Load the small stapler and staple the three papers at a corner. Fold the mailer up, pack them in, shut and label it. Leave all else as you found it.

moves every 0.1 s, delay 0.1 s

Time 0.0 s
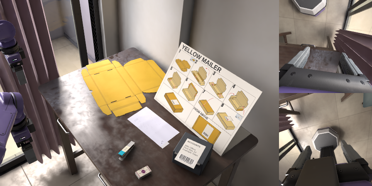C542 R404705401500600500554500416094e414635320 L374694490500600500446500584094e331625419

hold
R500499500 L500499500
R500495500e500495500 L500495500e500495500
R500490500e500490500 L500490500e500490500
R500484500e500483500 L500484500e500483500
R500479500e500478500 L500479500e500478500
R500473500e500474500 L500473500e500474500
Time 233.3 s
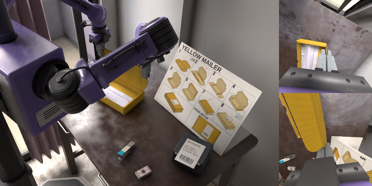C542 R509704500500600500564500577006e515608427 L456704545499600501564500577006e383607541

Le481538513
Le484538510
R499500500 Le484540508
Le486540506
Re500500500 Le489540503
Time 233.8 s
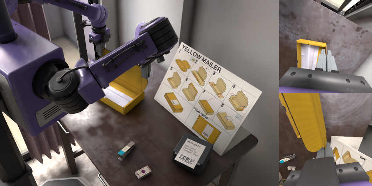C542 R509704500501600500564500577006e515607427 L456704545499600501564500577006e375626546

Re505511496 Le492531500
Re512522490 L500500500
Re516532487
Re516536485
Re514539485
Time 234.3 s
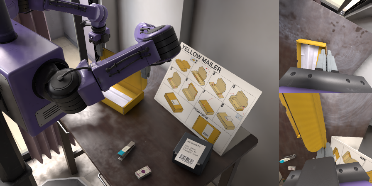C542 R509704500501600500564500577006e517613425 L455704545499600501564500577006e373634547

Re511541488
Re509542488
Re505542490
R500500500500502500500e503536491 L501500499500498499500
R499500499501513500500e502519493 L500500498500487499500
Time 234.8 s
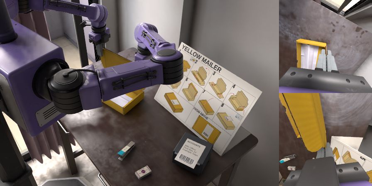C542 R509704500501600500564500577006e522629420 L455704545499600501564500577006e373634546

R497500498501526500500 L499500496500474499500
R496500498501537500500e501495498 L499500496499464500500
R495500499500541501500e500495501 L501500496499460500500
R496500501500543501500e499493504 L503500497500459500500
R497500503500543501500e498493506 L506500498500458500500
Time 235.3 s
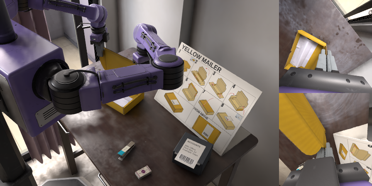C542 R508704500501600500592499539006e522632419 L455704544500600500523500597006e373631547

R497500505500543500500 L508500498500458500500e508494499
R496500506500543500500 L508500498500458500500e509495499
R495500506502543500500 L509500497500459499500
R494501507503542499500 L509501497502459497500
R493502505506542498500e500492500 L508501494503459494500
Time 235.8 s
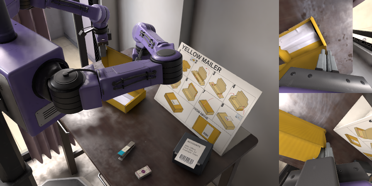C542 R507704501501600500599499484006e521630421 L458704543500600501470499595006e376629546

R490503503509542496500e501492497 L506502491505458492500e498491500
R487504500514542495500e503493492 L503504488507458488500e493492501
R485506497517539493500e504492489 L500506486510461485500e488496502
R485509492520528491500 L495509484513472482500e486496502
R485512488521515488500 L491512483516485481500e482501503
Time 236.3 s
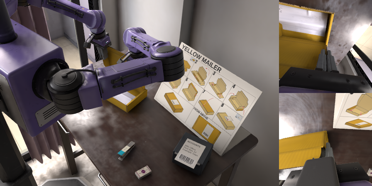C542 R502705501515598516571501429006e522625418 L459705539514598517420501560006e374625546

R485515485522505485500 L488515483518495481500e485506502
R486518484522501483500 L487518483520499482500e486514503
R486520485522500482500 L487520484520500482500
R487522486522499482500 L488522485521500482500
R489522488522499482500e499539498 L490523487520500482500e498538498
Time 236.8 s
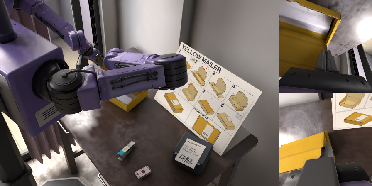C542 R497711495539581544568506427006e524630414 L454711532538581545419506558006e369630547

R490522490521499483500 L491523489519500482500e501542496
R492520492519500485500 L493521490517500484500e502541495
R493517494516500488500 L494518492514500487500
R495511496511500492500 L496512494509500491500
hold
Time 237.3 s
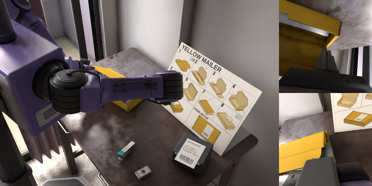C542 R494719492553559561570510429005e522643414 L451718529553558562420509559006e369643546

hold
hold
hold
R499500500500499500515
hold
hold
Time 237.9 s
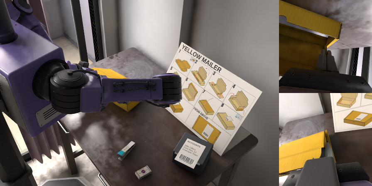C542 R493719492554556563570510430014e522646415 L451719529554555563420510560006e370646545

hold
R497497497
R492491490
R486485483
R483482479
R496483482496499499500
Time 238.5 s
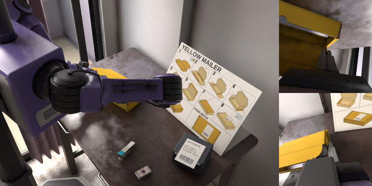C542 R491717489554556563571510430020e522646413 L451719528554555563420510560006e370646545

R522487489489495499500
R538487495480489499500
R536483499470483500500
R521478501464477501500
R508474502462474502500e498444494
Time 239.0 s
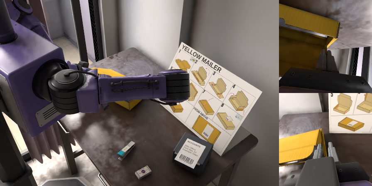C542 R498711484549567557578497437020e526633405 L451719528554555563420510560006e370646545

R498473504462471505512e495452500
R491475506464469507500e493462508
R484480508465467510513e491473520
R479487510467465512500
R476493512469464515512
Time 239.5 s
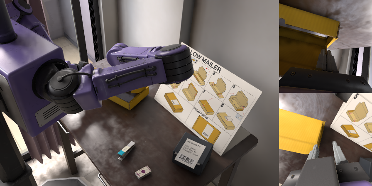C542 R497700486522594526597481487045e523613408 L451719528554555563420510560006e370646545

R475497514472463517500e490506539
R475499515474463520513e490515540
R477500516476463522500e488521542
R478501517479463525500e485526544
R479502519481464527500e481531545
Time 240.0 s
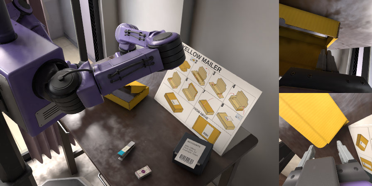C542 R488699491495600494593507536070e520616421 L451719528554555563420510560006e370646545

R479507519484468527500
R479516519488474523500
R482525516493482517500
R487531510
R493527504
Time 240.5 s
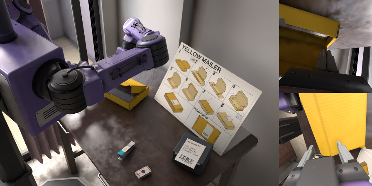C542 R479705500469588464559547566070e509631441 L451719528554555563420510560006e370646545

R498518501500500500500
hold
hold
hold
R500502500 L500501500499500501514
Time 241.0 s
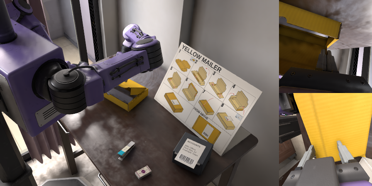C542 R478710500468587463557549566071e508634442 L451719528554555563420510560006e370646545

hold
hold
L501499501
L500498499
L495493494
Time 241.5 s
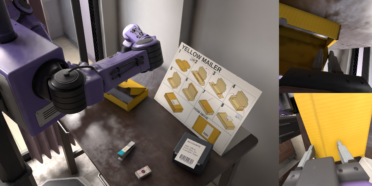C542 R478710500468588463557548566070e508633442 L451720528554556563420510560020e370646545

L489487486
L484482481
L482480484
L484482513497501500500
L488483545494502502500
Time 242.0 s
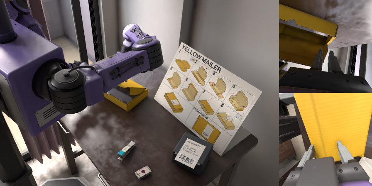C542 R478710500468588464557548566070e508633442 L445714524554557562421510560020e365645546

R499506497502500498500 L501481562486505504500
R498508497504500496500 L514480557478508507496
R497510496506500494500e508501491 L531485542472511508500
R497510495506500494500 L542493530470512507494
R497510495506500494500 L548501522471512506500e528472500
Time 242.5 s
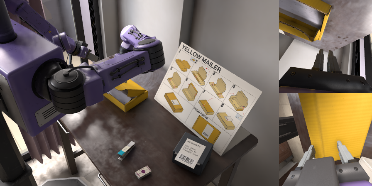C542 R477712500472591468559542568070e509633441 L449708544553574541425518564010e352627547

R498510496506500495500 L548505518472511505497e541478499
R498510496506500495500 L549508510473511505500e547493499
R498510496506500495500 L551512500473511504500e548514499
R499508496505500496500 L553517486472511503495e545539499
L552521473470512503500e544553495
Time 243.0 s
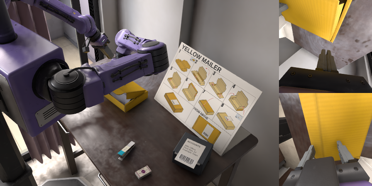C542 R476715498479595477562531572070e512633437 L469711549549587501433537564000e368620547

L551524463473511502500e548554489
R500502499 L552527458480509501500e553547482
L546537459489505501500e550542478
L534551466
L518551474
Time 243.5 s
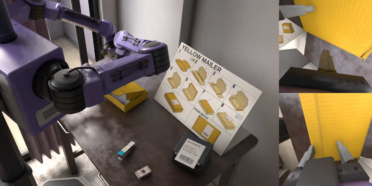C542 R476716498481596479562529573070e513633436 L492724534545584469439554558000e392643540

L504536482499500500500
L497518488
L495506493
hold
hold
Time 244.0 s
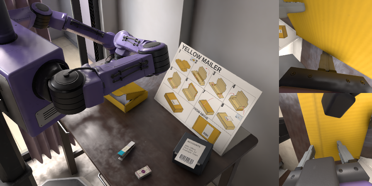C542 R476716498481596478562529573070e513633436 L492732529545584469439555558000e394647537

hold
hold
R499501499500505499500 L503502495500505500500
R498501499500509499500 L506502492500509500500
R498501499500509500500 L507502492500509500500
hold
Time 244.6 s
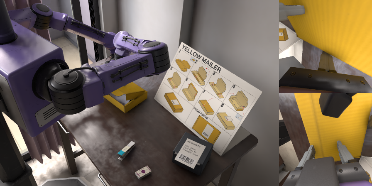C542 R475716498480596480567528568070e513632436 L493732528543584466443554562000e396649536

hold
hold
R500501499499500500500
hold
hold
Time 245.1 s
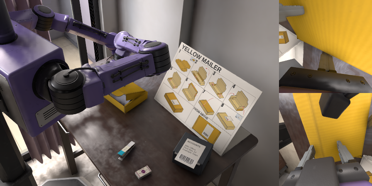C542 R475716498479596480568529567070e513632435 L494733527542584465445554563000e397649535

R502503501502500497500
R503504502505500494500
R504506503508500491500
R505507505510500490500
R506507506511500490500
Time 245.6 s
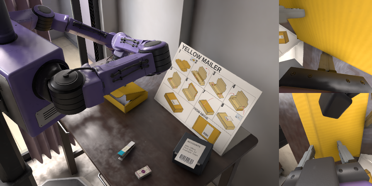C542 R476718498487598487570518569071e514631435 L494733527542584465445554563000e397649535

R508507508511500490500
R510505509510500491500e502498498
R512504511508500491500e501500499
R513503512507500493500
R513503513506501494500
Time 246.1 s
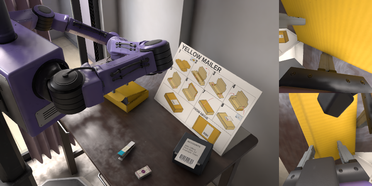C542 R479720501498600498571503571072e514630434 L494733528543584465445554563000e397649535

R511505511506501494500
R509507509506501494500
R504509504505500495500
R501509502505500495500 L499501499
R500510500506500494500
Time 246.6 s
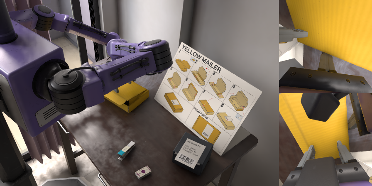C542 R482722504505600505571493570071e514630435 L494733528543584465444554563000e397649535

R499509498506500494500
R497508497506500494500
R495507496505500495500
R496506496
R497503498502500499500
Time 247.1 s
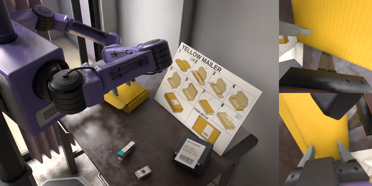C542 R481725503513598513570481569070e514630435 L494733527542584465444554563000e397649535

hold
hold
hold
R498501497498499502500
R495499496496498504488
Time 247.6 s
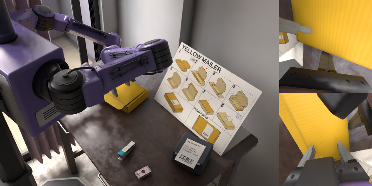C542 R481725503513598513570482569070e514629435 L494733527542584465444554563000e397649535

R494498495494496505500 L502500499497498497500
R494496495494495506481 L505499499494497494500
R494496495492495507500e501505498 L506500498492496491500
R494496495490495509490 L507499498491496490500
R496497496487496510500 L505500496492496492500
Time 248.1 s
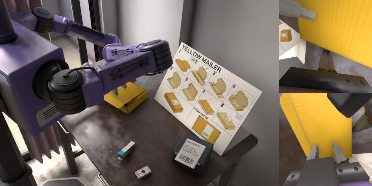C542 R478724501505600505567493574036e514630434 L495733527549578461446562558000e395652535

R497497496486498512504 L504499495494497493500
R496497495486499512500 L504499493495498495500
R494495494488500511520 L503500493496498496500
R492494492492500507500 L502500495497499497500
R492495490496500504518
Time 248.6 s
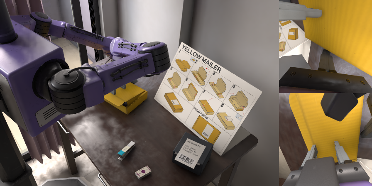C542 R476722499488598486564519574056e513633436 L497733524557570457450571550000e392657535

R491496489500500500500
R492498489503500498518e505496493
R494500493506500495500e505496493
R496502496508500493500
R498502499507500494500
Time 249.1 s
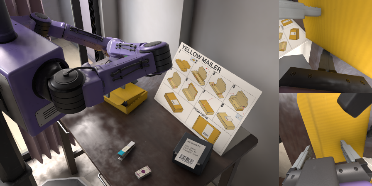C542 R473722495490599489564515575092e514631435 L497733524557569456451572549000e392657535

hold
hold
hold
hold
R499501497503500497500 L499500498
R497502495506500494500 L498500497
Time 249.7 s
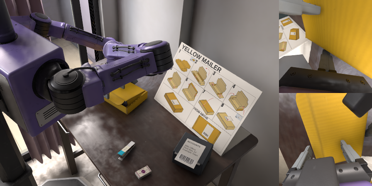C542 R473722495495600494565508576092e515630434 L497733524557569456451572549000e392657535

R497505495510500491500 L496500495
R497507497513500489500 L496499495
R500506501511500491500e500499500
R502503504507499494500
R506501507505500496500
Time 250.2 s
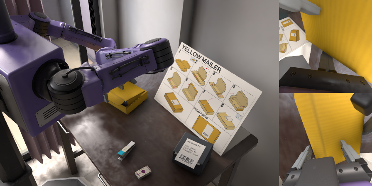C542 R472724494508599508565489575092e515628433 L496733523558569457451572549000e390657536

R507499508504500497500
R507500508504500497500
R507500508
R508501509503500498500 L499500498500500500500
R509501510503500498500
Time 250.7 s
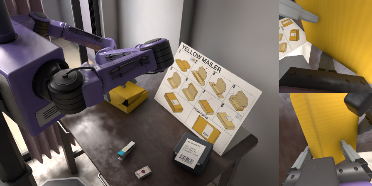C542 R475725497511599513564483575093e515628434 L496733523558569457451572549000e390657536

R509502511
R510502512
R510502513
R510501512
R508501510
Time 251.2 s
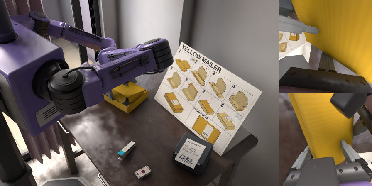C542 R478725500512598514563482575093e514629434 L496733523558569457451572549000e390657536

R505501506501501499489
R501501502
R498501498e501503499
R498501498500500500500
hold
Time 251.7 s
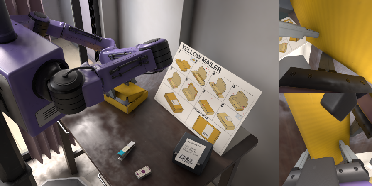C542 R479726502513598515564480575083e514629435 L496733523558569457451572549000e390657536

hold
R500502500500500500487
hold
hold
R499504498
hold
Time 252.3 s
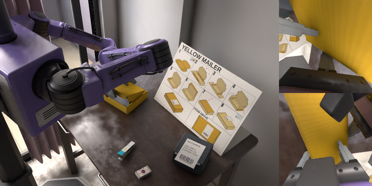C542 R479725502514598516563478574073e514629434 L496733522558569457451572549000e390657536

hold
R498504497497499502500
R497504496
R496505495496499503500
R495505495495499504500
R496506495494499505500
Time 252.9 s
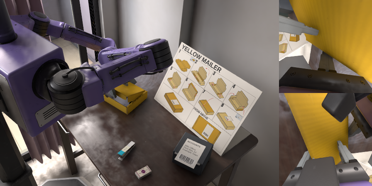C542 R479725502514598516563479575072e514629434 L496733522558569457451572549000e390657536

R496507495494499506500
R496508495493499506507
R496508495493499506500
hold
R496509495
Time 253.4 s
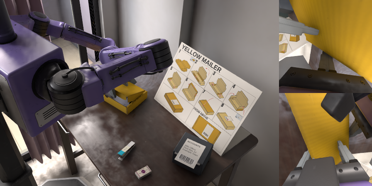C542 R479725501511598513563482575074e514629435 L496733522558569457451572549000e390657536

hold
hold
R497506497498499502500
R499504499501499499500 L499498503
L493484514e489492508
L485467525500500501500e479482515
